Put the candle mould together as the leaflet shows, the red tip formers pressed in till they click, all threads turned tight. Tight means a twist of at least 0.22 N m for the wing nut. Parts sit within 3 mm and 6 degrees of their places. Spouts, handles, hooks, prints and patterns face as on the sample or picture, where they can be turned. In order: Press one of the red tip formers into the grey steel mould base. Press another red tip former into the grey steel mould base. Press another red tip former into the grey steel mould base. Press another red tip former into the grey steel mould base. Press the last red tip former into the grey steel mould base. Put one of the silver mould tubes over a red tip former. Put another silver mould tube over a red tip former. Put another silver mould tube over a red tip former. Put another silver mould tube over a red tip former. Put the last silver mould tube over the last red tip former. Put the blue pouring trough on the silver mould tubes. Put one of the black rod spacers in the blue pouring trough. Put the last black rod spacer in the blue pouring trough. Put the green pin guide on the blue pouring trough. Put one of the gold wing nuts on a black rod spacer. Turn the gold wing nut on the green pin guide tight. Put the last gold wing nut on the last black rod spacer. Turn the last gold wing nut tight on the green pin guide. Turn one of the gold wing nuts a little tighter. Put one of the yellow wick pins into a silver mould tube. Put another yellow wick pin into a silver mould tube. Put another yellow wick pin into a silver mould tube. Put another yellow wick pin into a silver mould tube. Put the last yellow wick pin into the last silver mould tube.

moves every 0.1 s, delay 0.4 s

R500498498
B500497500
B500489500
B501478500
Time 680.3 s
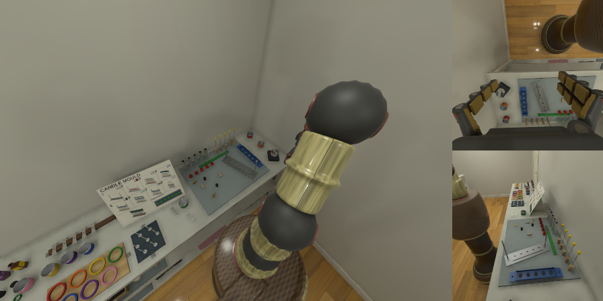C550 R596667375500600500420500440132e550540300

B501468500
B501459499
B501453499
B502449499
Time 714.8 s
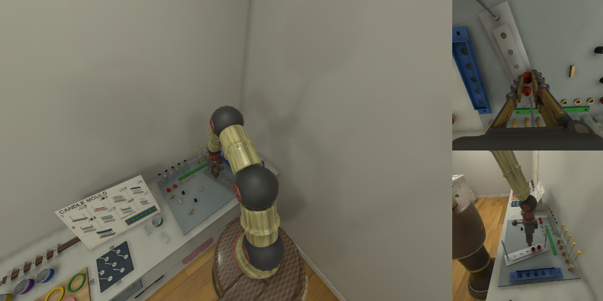C550 R484740396499600500420499440019e501580344

hold
hold
hold
hold
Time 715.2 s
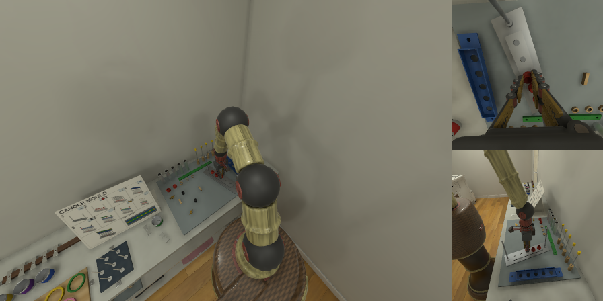C550 R491744396500600500420500440019e506583347

R500499499
hold
hold
R499498498
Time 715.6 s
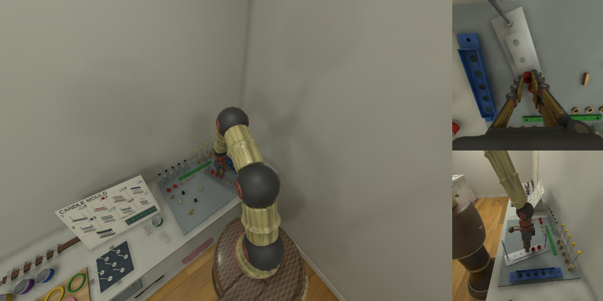C550 R491744397500600500420500440019e506583348

R499498497
hold
hold
hold
hold
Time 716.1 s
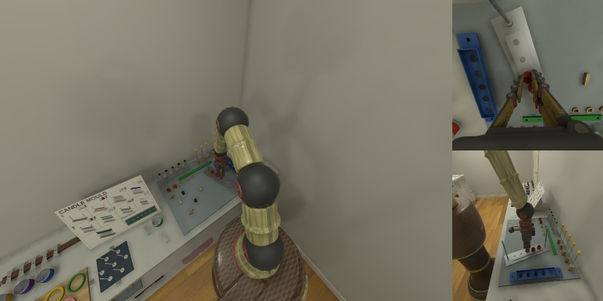C550 R491744397500600500420500440019e506584347

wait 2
R500500499
R500502499
R500504499
R500504499
R500504499
R500504499501500500500
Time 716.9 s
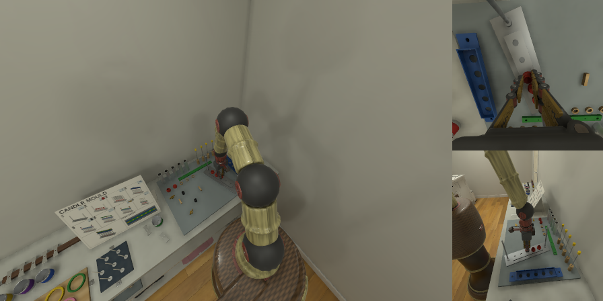C550 R491745396500600500420500440019e506584348

R500504499
R500504499
R500506498
R501509497
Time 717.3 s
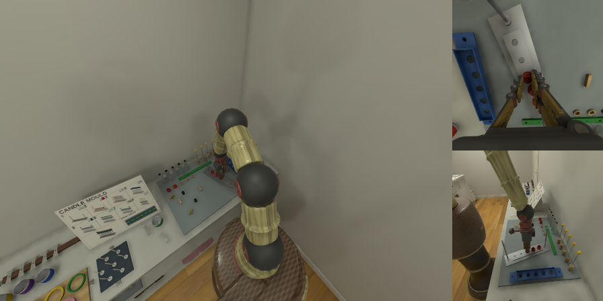C550 R491747396500600500420500440019e505585348

R501512496
R501516495
hold
R501515495
